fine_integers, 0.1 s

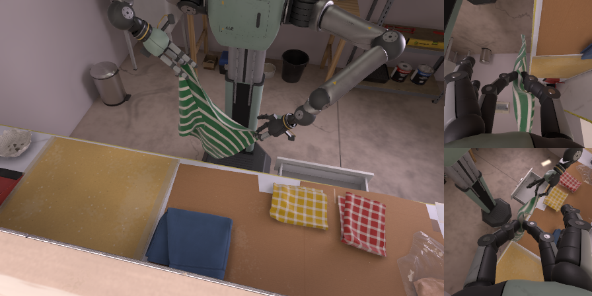R 452 -160 1405, -31 58 -75, 79 60 14, 0, tips 0 -5 144, 23 78 145, 0 7 148, -23 87 141. L 448 137 1089, -12 -67 -73, 98 -18 1, 0, tips 0 10 146, 23 -78 145, 0 -7 148, -23 -78 145. Base. Camera 1223 149 1979, -59 -13 -79, -22 98 1
45239,-16046,140539,-10498,-22789,-5697,0,0,-458,14397,2303,7810,14509,0,689,14848,-2303,8677,14149,44782,13664,108916,19579,16299,-7650,0,0,1041,14603,2303,-7816,14507,0,-653,14805,-2303,-7838,14458,0,0,0

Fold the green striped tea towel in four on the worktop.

45077,-16106,140576,-10503,-22792,-5715,34,0,1796,13003,2303,7835,14509,0,-3259,12141,-2303,8799,14020,44708,13596,108950,19578,16297,-7644,12,0,-1645,13019,2303,-7838,14508,0,3233,12120,-2303,-7876,14445,-3,3,-2
